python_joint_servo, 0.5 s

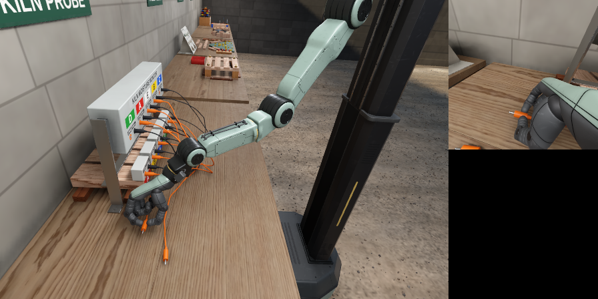R joints -34 32 52 -5 -40 49, 692 449 28, 1 47 -88, 100 -5 -1, 0, tips 23 41 128, 25 67 131, 8 52 77, -13 50 69. Torso joints 749. Base. Camera 491 939 622, -3 -85 -53, -100 0 6
arm.servo_j([-0.596, 0.567, 0.913, -0.085, -0.701, 0.855])
arm.gripper.move(0.000)
arm.move_thumb(0.023, 0.041, 0.128)
arm.move_index(0.025, 0.067, 0.131)
arm.move_middle(0.008, 0.052, 0.077)
arm.move_ring(-0.013, 0.050, 0.069)
torso.move(0.749)
base.move(0.000, 0.000, 0.000)

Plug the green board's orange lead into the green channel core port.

arm.servo_j([-0.639, 0.531, 1.169, -0.345, -1.062, 1.202])
arm.move_thumb(0.024, 0.049, 0.125)
arm.move_index(0.026, 0.059, 0.126)
arm.move_middle(0.008, 0.054, 0.076)
arm.move_ring(-0.013, 0.051, 0.068)
